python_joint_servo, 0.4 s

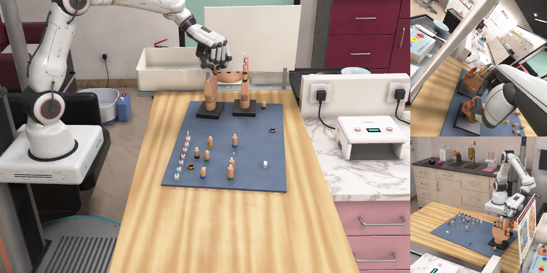R joints -45 20 89 -67 70 61, 615 349 156, 10 -12 -99, 95 -27 13, 0, tips 25 51 154, 26 78 157, 9 64 89, -14 61 80, -31 59 72. Torso joints 411. Base. Camera 714 -1308 823, -8 86 -50, 100 8 -2
arm.servo_j([-0.782, 0.351, 1.562, -1.176, 1.222, 1.070])
arm.gripper.move(0.000)
arm.move_thumb(0.025, 0.051, 0.154)
arm.move_index(0.026, 0.078, 0.157)
arm.move_middle(0.009, 0.064, 0.089)
arm.move_ring(-0.014, 0.061, 0.080)
arm.move_little(-0.031, 0.059, 0.072)
torso.move(0.411)
base.move(0.000, 0.000, 0.000)

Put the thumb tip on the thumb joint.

arm.servo_j([-0.782, 0.361, 1.586, -1.182, 1.197, 1.105])
arm.move_thumb(0.026, 0.062, 0.150)
arm.move_index(0.029, 0.067, 0.151)
arm.move_middle(0.009, 0.063, 0.090)
arm.move_ring(-0.014, 0.060, 0.080)
arm.move_little(-0.030, 0.059, 0.072)
